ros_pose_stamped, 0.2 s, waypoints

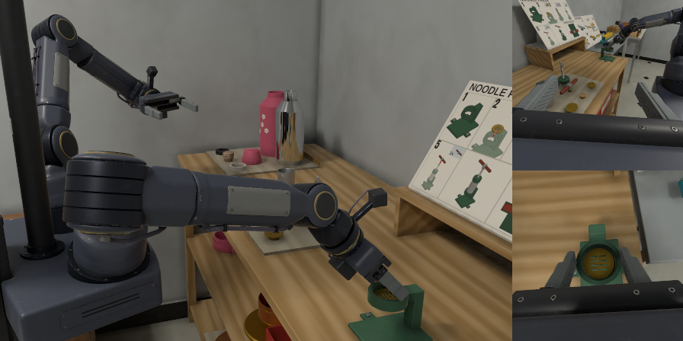R 386 -580 107, 65 -23 -72, -33 -94 0, 62. L 428 214 286, 7 -99 -13, -100 -6 -5, 110. Base. Camera -262 -1044 546, 59 75 -30, 79 -61 0
right_pose: {position: {x: 0.3863, y: -0.5797, z: 0.1075}, orientation: {x: 0.914, y: -0.156, z: 0.368, w: 0.064}}
right_gripper: {position: 0.0616}
left_pose: {position: {x: 0.4280, y: 0.2144, z: 0.2855}, orientation: {x: 0.535, y: -0.526, z: 0.496, w: 0.437}}
left_gripper: {position: 0.1100}
base: {forward: 0.0000, left: 0.0000, turn_left: 0.000}

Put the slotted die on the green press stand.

right_pose: {position: {x: 0.3861, y: -0.5798, z: 0.1076}, orientation: {x: 0.914, y: -0.155, z: 0.368, w: 0.064}}
left_pose: {position: {x: 0.4279, y: 0.2142, z: 0.2855}, orientation: {x: 0.534, y: -0.527, z: 0.496, w: 0.437}}
base: {forward: 0.0000, left: -0.0001, turn_left: 0.000}
